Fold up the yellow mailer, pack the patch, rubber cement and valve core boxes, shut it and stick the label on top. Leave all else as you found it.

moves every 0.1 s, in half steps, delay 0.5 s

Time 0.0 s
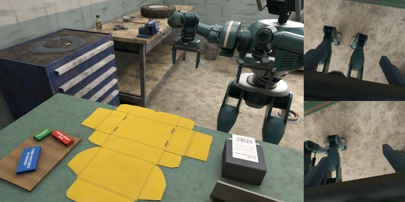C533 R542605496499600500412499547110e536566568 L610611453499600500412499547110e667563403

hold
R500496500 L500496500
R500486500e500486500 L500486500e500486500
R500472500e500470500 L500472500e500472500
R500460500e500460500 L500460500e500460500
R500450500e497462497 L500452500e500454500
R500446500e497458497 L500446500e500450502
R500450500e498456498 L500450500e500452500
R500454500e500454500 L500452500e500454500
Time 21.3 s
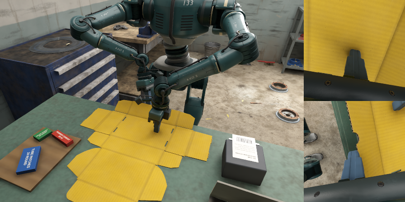C533 R496639455516592464462472412000e422553486 L505646418491600503538501592000e577559420

R477500444518502494500
R478508448513502495500
R481510455509500498515e508506491
R484492486509500508500e513480488
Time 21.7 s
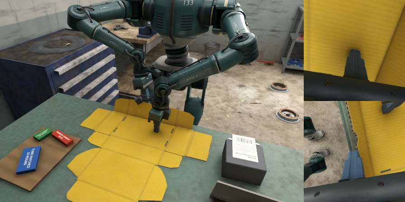C533 R494633449519596477461486409000e423544484 L505646418491600503538501592000e577559420

R490466518508502518531e509458494
R493456533506502518500e506456499
R496466538505500513528
R496484538
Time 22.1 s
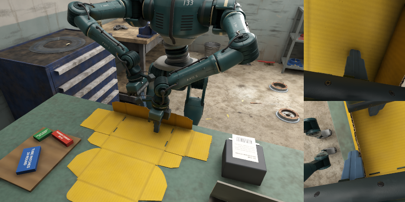C533 R490632438524596488460499408000e425544482 L505646418491600503538501592000e577559420

R498502536500500500518
R496528530497500493500
R493550521498500491491
R491556506498500491500
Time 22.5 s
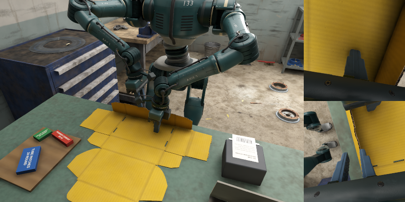C533 R488625443514599494460500408036e426536482 L505646418491600503538501592000e577559420

R488550491497500493479e495530503
R488526481
R489506475500500500478
R488494469500500500500
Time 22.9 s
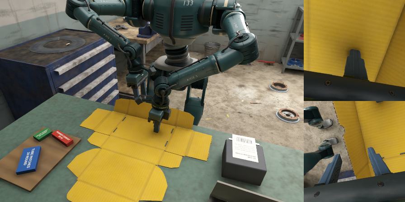C533 R488629450516599493460500408054e422539485 L505646418491600503538501592000e577559420

R488496471
R492498482
R498500491
R499500496
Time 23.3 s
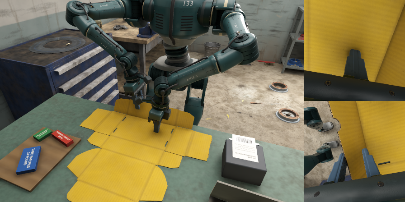C533 R485636448519598492460500408026e422543485 L505646418491600503538501592000e577559420

R500500498500500500485
R498500498
R499500496
hold
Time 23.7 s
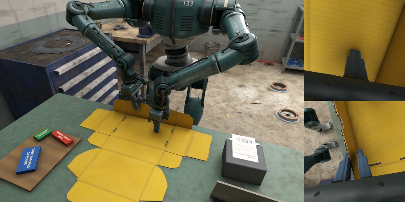C533 R484635444519598492460500408015e422543485 L505646418491600503538501592000e577559420

hold
hold
L505486503
L509454496
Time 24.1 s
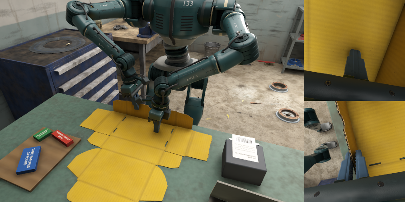C533 R483635443519598491461499408004e422543485 L505646418491600503538501592000e577559420

L515446468500504500500
L530466443498508498500
L547490414497512495500e521490498
R500504500 L555500395497514493500e516496499
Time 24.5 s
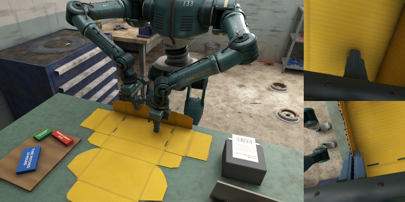C533 R483635443519598491461499408003e422543485 L506646418492600503539500592000e578558420

R500510500 L561506388497516493500e512504501
R500514502 L561506388495516493500e506510501
R500516502 L557508394495516493500e494514501
L551514406495514493500e484518501
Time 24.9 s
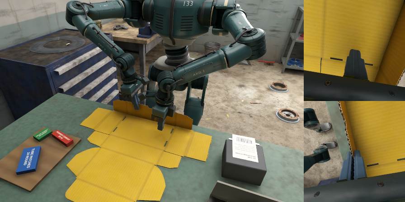C533 R483635443519598492461500408003e422542485 L512638407493600502543501590000e583554419

L532532437e481526504
L513544470498504498500e476532505
L502542490e482524506
L499528496
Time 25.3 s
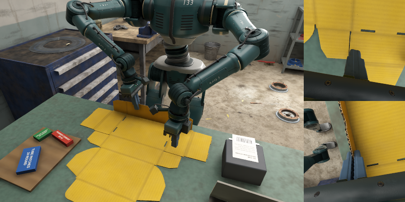C533 R483635443519598491461499408003e422542485 L524639383498600501553500585000e584556419

hold
L498504500
hold
hold
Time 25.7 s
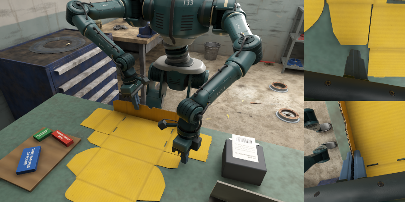C533 R483635443519598491461499408003e422543485 L529646375501600500557500582000e580561420

L487504503
L479502504496500501500
L479500502478500510500
L488498499460500516500
L491496506464484525500
L490494510485456534500
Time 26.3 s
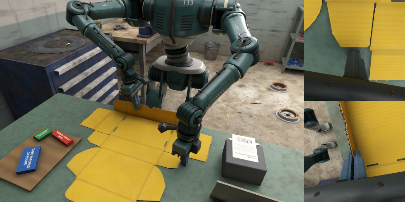C533 R483635443519598491461499408003e422543485 L529647375501600500557500582000e579562420

L487490514506458540500
L481486512517486546500
L477480511516504542500e547510508
L473472513510506529500
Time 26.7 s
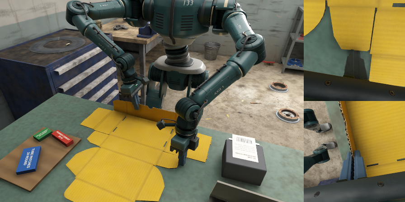C533 R483635443519598491460499408003e422543485 L526646375494598480555520581000e589558419

L468466516
L466464515502502502500
L466468513502502490500
L469474512502502480500
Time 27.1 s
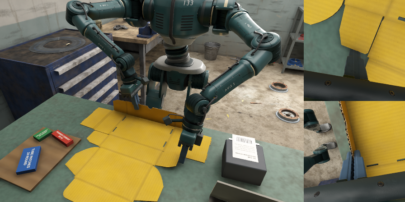C533 R483635443519598491460499409003e422543485 L526644376471594479529529591000e600559421

L467478511503502474500
L460480514505502475500
L454482517505502475500
L451488518505502475500
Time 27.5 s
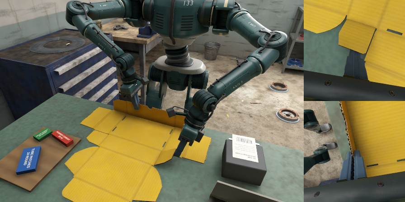C533 R483635443519598491459499409003e422543485 L520637378465592482529529591000e599556420

L449500520505500478500
L447512519503500486500e420506510
L451522518502500492500e434510513
L460528516
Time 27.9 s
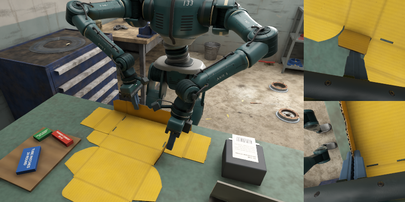C533 R483635443519598491459499409003e422543485 L513632381481597485535521591000e585552419

L466536513
L474540509
L480538506
L487534503
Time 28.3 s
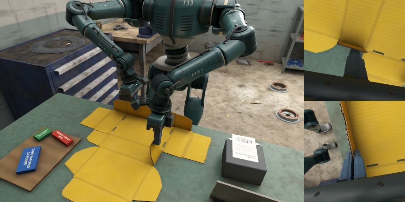C533 R483635443519598491459499409003e422543485 L502633386495599488538513592000e569553421

L491528502
L496520499
L498512500
L498510500
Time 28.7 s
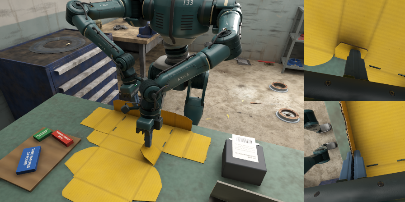C533 R483635443519598491459500409003e422542485 L496640389495599488538513592000e562559423

hold
hold
L504470499507500497510
L510432500513500495500
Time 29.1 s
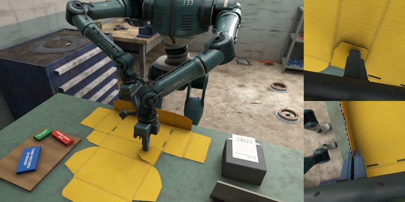C533 R483635443519598491459499409003e422543485 L494644389495599488538513592000e560561424

L523410509514500493500e526444483
L537418526513500495513e545442479
L557444547509500496500e574448479
L573470569507500497510e592458481
L585486583
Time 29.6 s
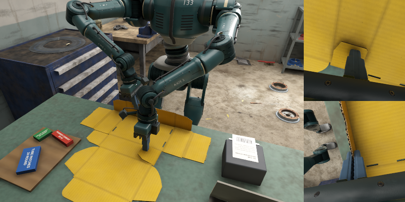C533 R483635443519598491459500409003e422542485 L495640389497600491538510592002e561558423

L588494588502500500509
L586496586
L584496585502500498509e582480507
L584496585e575478512
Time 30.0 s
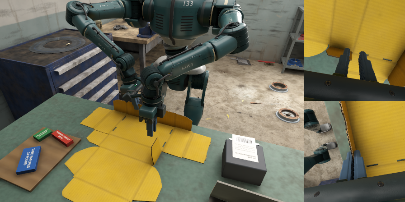C533 R483635443519598491459500409003e422543485 L506624399500600498538501592028e575547419

L583500583502500498504
L567520567
L547540547
L525562526
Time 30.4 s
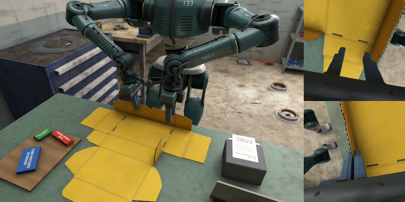C533 R483635443519598491459500409003e422543485 L522623415499600498538502592041e595542419

L510570508
L500548500
L500518498
hold
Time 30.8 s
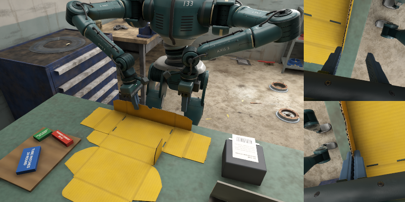C533 R483635443519598491459499409003e422543485 L538625431500600499539501592050e607543422

hold
hold
hold
L498500498
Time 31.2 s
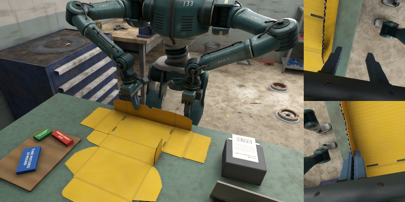C533 R483635443519598491459500409003e422543485 L540636433500600499538500592050e606548421

L497502497
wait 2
L500500498
hold
L496504489500502500500
L490510471500504502500
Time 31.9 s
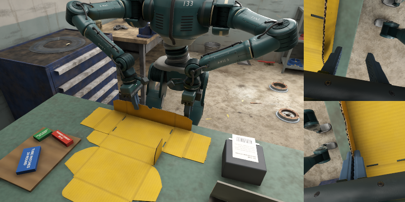C533 R483635443519598491459499409003e422543485 L540636432500600499538501592050e606548421

L484512460500504502500
L482506461e478498495
L475502464
L466500466500500500500
L456502474
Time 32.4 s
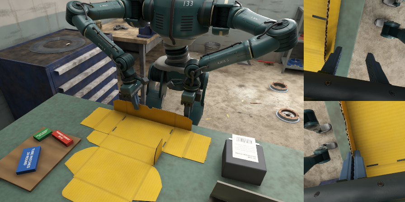C533 R483635443519598491459499409003e422543485 L539637430500600499540501592050e606549421

L450502485
L447500497
L451500510
L457502518500500500488
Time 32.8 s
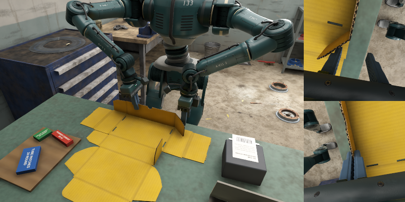C533 R483635443519598491459500409003e422543485 L534638423500600499541501591049e601549420

L462502525
L470502526500500500478e467498499
L479500524
L477500522503500505491
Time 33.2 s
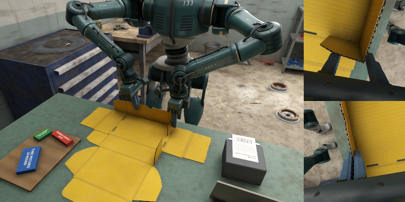C533 R483635443519598491459500409003e422543485 L523637422500600499541501591050e591550419

L463502519505500513500
L451502520508500520500
L444502523510500522500
L446500525510500521500
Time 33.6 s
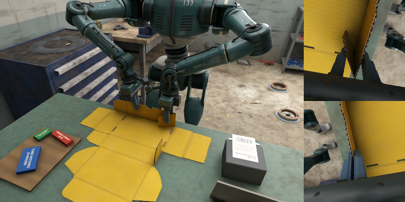C533 R483635443519598491459500409003e422543485 L517638427500600499541501591025e584550419

L450500522507500514500
L464502515505500507500
hold
hold
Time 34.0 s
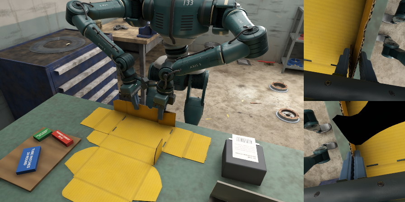C533 R483635443519598491459499409003e422543485 L507638432488599504540501591020e583554419

L500500498
L500500498500500502480
hold
hold
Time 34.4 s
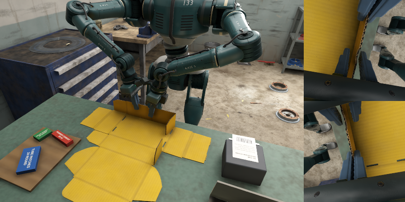C533 R483635443519598491459500409003e422543485 L500638436481598508540500591020e579557419

L500502500
hold
hold
L498506498
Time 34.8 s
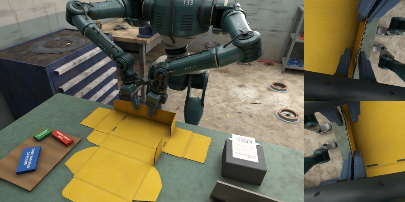C533 R483635443519598491459500409003e422543485 L500637436480598508540501591009e580557419

L498514498e492500500
L498518498
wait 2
R502514500502498500511
R495510503502498502522
